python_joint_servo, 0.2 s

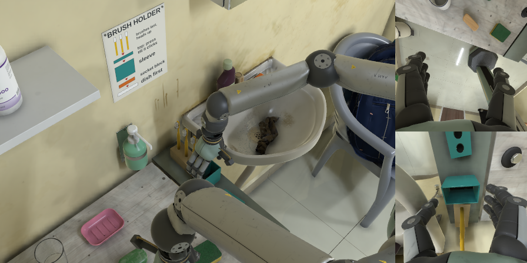R joints 89 -4 -116 48 -67 12 69, 653 -18 95, 7 -2 -100, 23 97 0, 91, tips 0 -56 145, 23 54 147, 0 54 147, -23 54 147. L joints -18 133 9 109 -62 33 -142, 460 447 338, 0 0 -100, 0 -100 0, 126, tips 0 76 145, 23 -74 147, 0 -74 147, -23 -74 147. Torso joints 859. Base. Camera 233 755 1259, 34 -57 -75, -85 -53 1
right.servo_j([1.547, -0.062, -2.029, 0.837, -1.174, 0.210, 1.199])
right.gripper.move(0.091)
right.move_thumb(0.000, -0.056, 0.145)
right.move_index(0.023, 0.054, 0.147)
right.move_middle(0.000, 0.054, 0.147)
right.move_ring(-0.023, 0.054, 0.147)
left.servo_j([-0.314, 2.316, 0.162, 1.905, -1.080, 0.577, -2.474])
left.gripper.move(0.126)
left.move_thumb(0.000, 0.076, 0.145)
left.move_index(0.023, -0.074, 0.147)
left.move_middle(0.000, -0.074, 0.147)
left.move_ring(-0.023, -0.074, 0.147)
torso.move(0.859)
base.move(0.000, 0.000, 0.000)

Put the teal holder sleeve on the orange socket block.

right.servo_j([1.505, -0.085, -2.050, 0.777, -1.147, 0.211, 1.176])
right.gripper.move(0.092)
right.move_index(0.023, 0.055, 0.147)
right.move_middle(0.000, 0.054, 0.146)
